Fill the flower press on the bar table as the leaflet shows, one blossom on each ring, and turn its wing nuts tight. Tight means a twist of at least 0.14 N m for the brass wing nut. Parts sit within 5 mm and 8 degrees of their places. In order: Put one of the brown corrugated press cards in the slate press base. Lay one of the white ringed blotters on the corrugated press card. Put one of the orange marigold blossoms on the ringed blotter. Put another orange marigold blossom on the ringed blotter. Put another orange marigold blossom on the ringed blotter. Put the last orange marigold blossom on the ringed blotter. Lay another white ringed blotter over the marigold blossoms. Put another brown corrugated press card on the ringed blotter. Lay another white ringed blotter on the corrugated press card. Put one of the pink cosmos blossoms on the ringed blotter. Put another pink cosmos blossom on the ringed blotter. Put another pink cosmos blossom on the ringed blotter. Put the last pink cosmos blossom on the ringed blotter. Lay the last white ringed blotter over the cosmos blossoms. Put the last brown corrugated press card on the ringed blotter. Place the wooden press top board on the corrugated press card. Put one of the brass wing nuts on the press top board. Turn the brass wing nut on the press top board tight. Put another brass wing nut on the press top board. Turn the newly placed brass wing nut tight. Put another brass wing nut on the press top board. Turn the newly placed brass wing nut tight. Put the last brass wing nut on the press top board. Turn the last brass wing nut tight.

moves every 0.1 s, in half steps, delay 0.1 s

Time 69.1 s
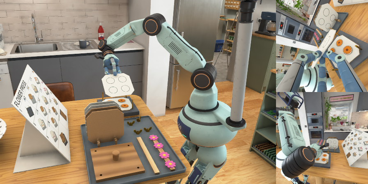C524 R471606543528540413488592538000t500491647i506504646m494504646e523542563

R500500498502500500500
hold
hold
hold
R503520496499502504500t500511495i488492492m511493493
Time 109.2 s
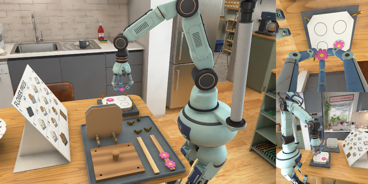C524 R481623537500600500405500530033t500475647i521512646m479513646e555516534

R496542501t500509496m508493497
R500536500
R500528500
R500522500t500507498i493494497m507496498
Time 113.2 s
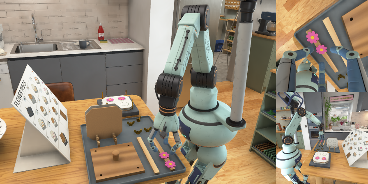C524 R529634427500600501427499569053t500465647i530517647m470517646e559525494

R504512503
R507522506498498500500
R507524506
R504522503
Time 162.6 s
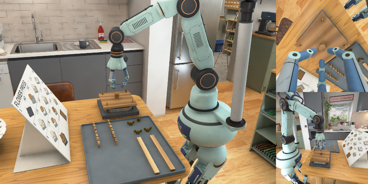C524 R475613527499600501554502416034t500475647i522513647m478512647e556515532

hold
hold
R508502489500512500500t500501500i497498499m502499499
R519504479500526500500t500505498i493496497m506496497
R531508468500540500500t500501499i498499499m502499499
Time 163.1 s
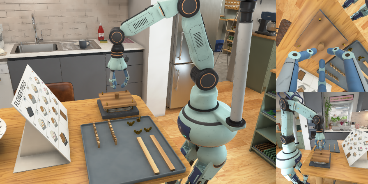C524 R477613525499600501546501411030t500476646i520511646m480511646e557515532

R539512457500554500500t500504499i495497499m505497499
R548514447500566498500t500505499i493496498m507496498
R558518436498578498500t500507498i491495496m509495496
R563528431498590500500t500498501i502501501m498501501
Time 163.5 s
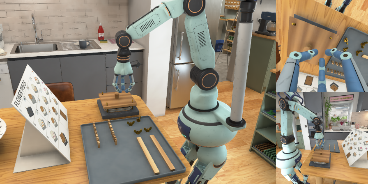C524 R488617513500600501498501400015t500482645i513507644m487507644e563513530

R563540431498596500500t500500501i500500501m500500501
R556550438498592500500t500495502i506503503m494504503
R547556449500586500500t500501500i499499500m501500500
R537556459500574500500t500500501i503502502m497502502
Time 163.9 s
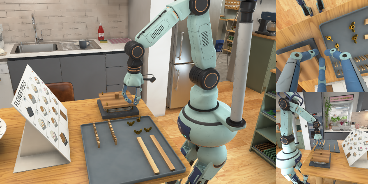C524 R499625501500600501441501419020t500480646i515508645m485509645e565513528

R529548469498560500500i502502501
R523536478498544500500
R515526485498530500500
R508514491498516500500
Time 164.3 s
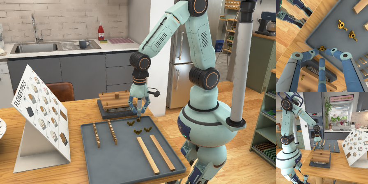C524 R505636494500600501412500452023t500480647i517510646m483510647e561514525

R501504496500506500500
R500500500
hold
hold
R499500514510498500500
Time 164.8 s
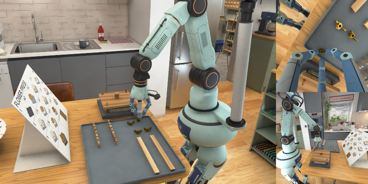C524 R505636493500600501411500454024t500480647i517510646m483510647e561514524

R496502528518496500500
R495504525518496500500
R496506518515498499500
R498512508
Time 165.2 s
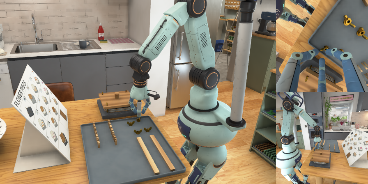C524 R505637498500599512412506453024t500480647i517510646m483510647e559515523

R502514502
R502514500
R500512500
R501508494
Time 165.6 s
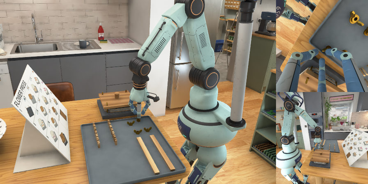C524 R505639499501599514412507453024t500480647i517510646m483510647e557516522

R504504491
R504500489
R504500489
R503500486
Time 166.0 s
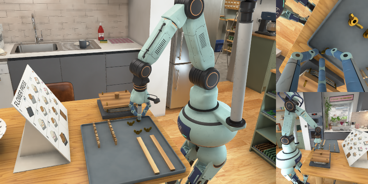C524 R506640497501599514412507453023t500480647i517510646m483510647e557516521

R502498488
R502486490496500501500
R500474490492500500500
R501478486484500501500
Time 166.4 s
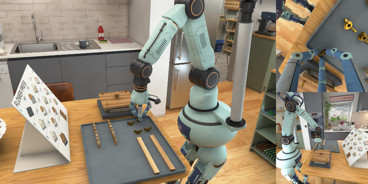C524 R506638494500599512412506452023t500480647i517510646m483510647e559515522

R498488479478500499500
R497496485484500499500
hold
hold
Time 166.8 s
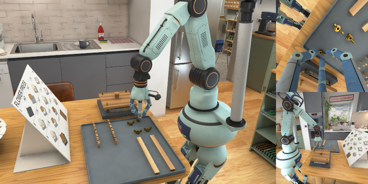C524 R506636491500600500412500452023t500480647i517510646m483510647e561515524

hold
hold
R496502511500502502500
R492502519500504502500
R495500515
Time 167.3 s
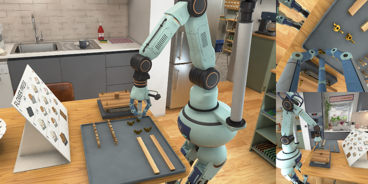C524 R505636492500600500412500453023t500480647i517510646m483510647e561514524

R499500506500502500500
R500500500
hold
hold
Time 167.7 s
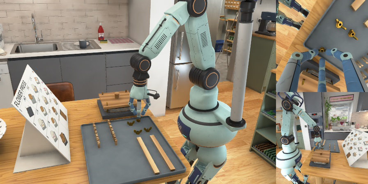C524 R505636494500600500411499454023t500480647i517510646m483510647e561514525

R500512498
R503524496500502498500
R503526496
R503520495
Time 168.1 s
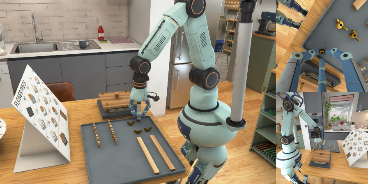C524 R505640493501600500411500455023t500480647i517510646m483510647e558515523

R504514493
R502512492t500505500i496497500m505497500
R501510494
R500506498t500505500
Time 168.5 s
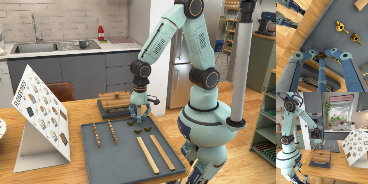C524 R505643492500600500411500455017t500484647i515509647m485509647e556516521

Rt500505500i496497500m505497500
Rt500500499i496498500m501499499
Rt500500499i496498500
Ri495498500
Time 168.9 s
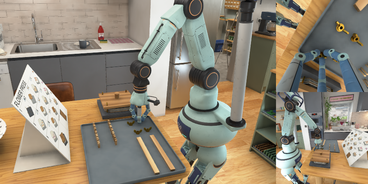C524 R505643492500600500411500455013t500485647i511506647m487508647e556516521

Ri495498500
Ri495497500
Ri495497500
Rt500502499i497498498m504498498
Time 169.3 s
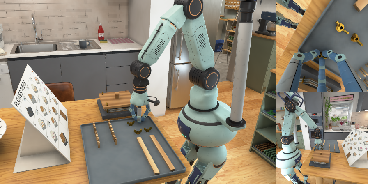C524 R505643492500600500411500455010t500485646i507504647m486508647e556516521

Rt500505498i494497496m508495496
Ri495497495
Rt500505498
Ri497499498
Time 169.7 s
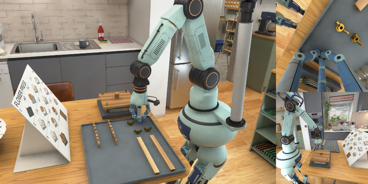C524 R505643492500600500411500455006t500486646i504502645m488507646e556516521

R500498500t500505498
R500480502
R498456502
R495428503
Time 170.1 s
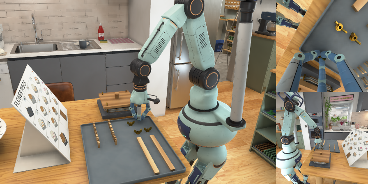C524 R505638492500600500411500455005t500486646i504502645m488508646e559515523

R490410508
R475404521
R458408536
R433442558i498500499m506494496
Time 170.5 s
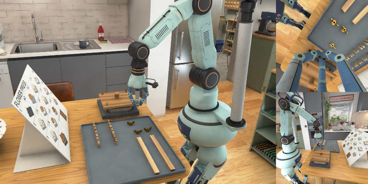C524 R500618497500600499411500455005t500487646i504502645m488508646e568512529

R413480574502500500500
R403500582
R403502584
R403502586
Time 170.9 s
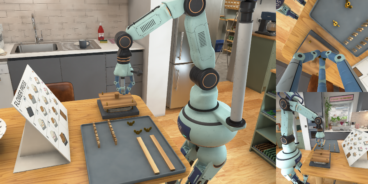C524 R481615514501600500411500455006t500487646i504502645m488508646e557515529

R403504586
R410508579
R416512572
R435520556
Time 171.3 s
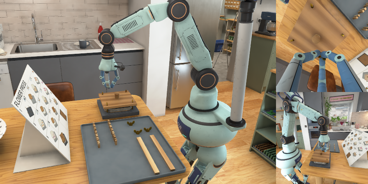C524 R463616530501600500411501455006t500487646i504502645m488508646e545520532

R453526541
R475520521
R492508509t500505498i498500500m506493497
hold
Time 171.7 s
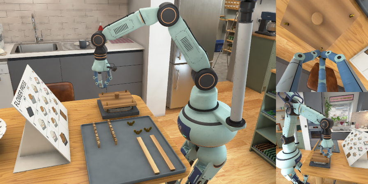C524 R455619537500600500411501455006t500487646i504502645m488508646e536526535

hold
hold
R499510496502500500500
R499518494506500501500
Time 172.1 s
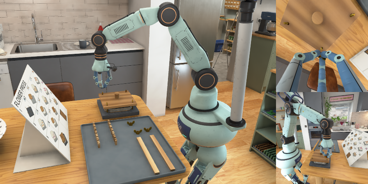C524 R455620537500600501411500455006t500487646i504502646m488508647e536526535

R502522492508500502500
R499520494506500501500
R499516496504500501500
R500510500
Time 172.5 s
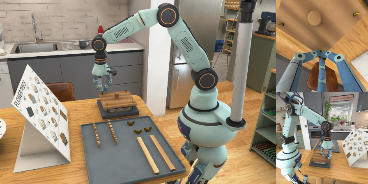C524 R454624536499600505411502455006t500487646i504502646m488508647e535527534

R500508500
R500506500
R500508500m507493495
R500506500
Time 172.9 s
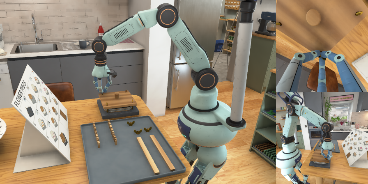C524 R455626536499600506411502455006t500487646i504502646m488507647e534527533

R500504500
hold
hold
R500504502
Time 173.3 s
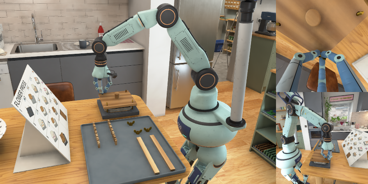C524 R455626536499600506411502455006t500486646i504502646m488507646e534527533

R500508502500508500500
R496506501500546500500
R493504503500588500500
R493504505500608500500t500506497i497500498m505492496
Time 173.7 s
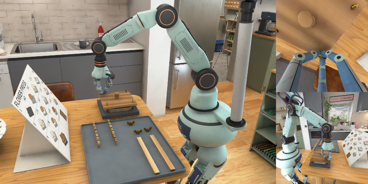C524 R454627536500600506403501477006t500486646i505502646m489508646e533528533

R494504507500604500500t500504498i497500499m504494498
R497502505498566500500t500501499i499500499m501498499
R501500506t500499500i501501500m499500500
R503498507498504502500t500497500i503502500m497501500
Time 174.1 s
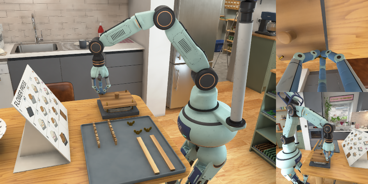C524 R453627537503600504407502536008t500485646i507501646m490509646e531529534

R503498507497500504500t500495500i504504500m494502500
R501496504495500503500t500483500i519514500m483508501
R501496504t500485500i521517499m487506501
R501496504498500502500t500491500i521517499m491504501
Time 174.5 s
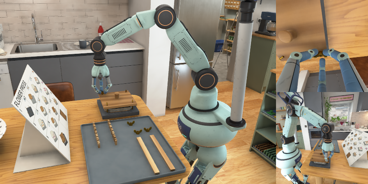C524 R454626537501600501407501536028t500475646i516507646m480513646e532529535

R498496502497500504500t500499500i508506500
R482498488i500499501
R466500479i496496501
R453502490i496497501
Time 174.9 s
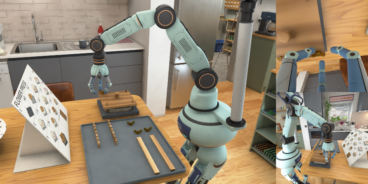C524 R451626536500600500407500536045t500470646i529517646m475515647e532529535

R453502511
R467500532
R485500544
R508500542
